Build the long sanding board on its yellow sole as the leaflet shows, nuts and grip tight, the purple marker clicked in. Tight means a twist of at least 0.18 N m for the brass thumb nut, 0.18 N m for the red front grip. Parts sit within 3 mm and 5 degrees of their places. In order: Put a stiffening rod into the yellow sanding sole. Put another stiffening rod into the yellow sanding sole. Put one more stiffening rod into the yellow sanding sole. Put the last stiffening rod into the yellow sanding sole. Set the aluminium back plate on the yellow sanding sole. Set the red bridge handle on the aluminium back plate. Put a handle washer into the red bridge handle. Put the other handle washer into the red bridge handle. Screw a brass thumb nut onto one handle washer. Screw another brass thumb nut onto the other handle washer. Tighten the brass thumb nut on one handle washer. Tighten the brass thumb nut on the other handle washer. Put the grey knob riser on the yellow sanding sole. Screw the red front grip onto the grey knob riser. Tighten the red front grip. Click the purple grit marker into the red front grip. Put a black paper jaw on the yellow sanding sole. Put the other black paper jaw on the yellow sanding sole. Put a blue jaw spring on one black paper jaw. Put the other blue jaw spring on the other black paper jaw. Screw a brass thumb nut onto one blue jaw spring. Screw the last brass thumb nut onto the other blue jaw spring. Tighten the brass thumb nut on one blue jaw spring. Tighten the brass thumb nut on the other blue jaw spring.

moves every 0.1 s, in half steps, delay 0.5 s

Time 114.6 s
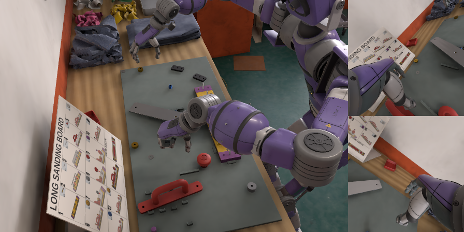C545 R459692530500600500402500480066t515506624i521587625m504588625r487588622e544644580 L487698417503600500594498465045t515494625i515412626m506457574r490459566e564643356

L501528571505574498500
L500528572504572500500
L501528575507572499500
L502526578507570499500
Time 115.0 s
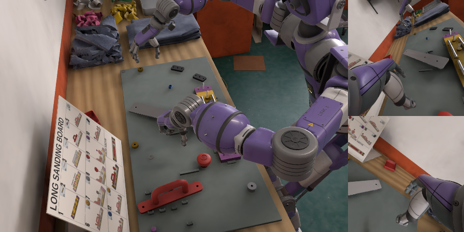C545 R459691530500600501402500480066t515506624i521587625m504588625r487588622e544644579 L487704432505600501562497422045t515494625i515412626m506457574r490459566e555647363

L501526584505568498500
L501522589504560500500e456510625
L501518589504550502500
L501512575502532501500
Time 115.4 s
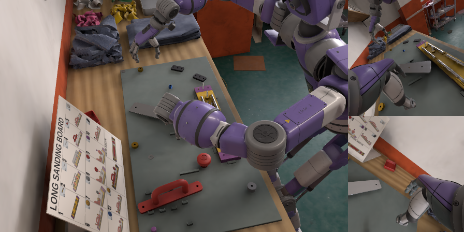C545 R459691530500600501402500480066t515506624i521587625m504588625r487588622e544644579 L487709448507600501514500401045t515494625i515412626m506457574r490459566e544655376

L500508557500516500500
L499502530
L499500511
hold
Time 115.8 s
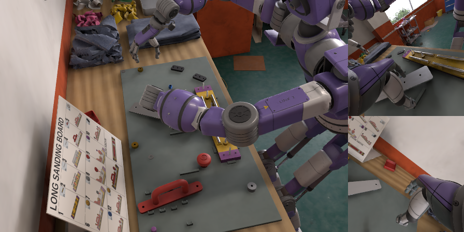C545 R459691530500600501402500480066t515506624i521587625m504588625r487588622e544644579 L487714465509600503468505405045t515494625i515412626m506457574r490459566e534661400

hold
B501499500
B508495500
B519488500
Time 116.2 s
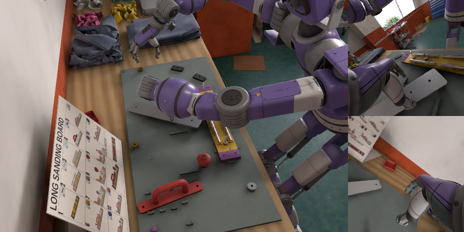C545 R459691530500600501402500480066t515506624i521587625m504588625r487588622e544644579 L488716476509600502457506410045t515494625i515412626m506457574r490459566e531662417

L495502502 B528483500
B528483500
B519489500
hold
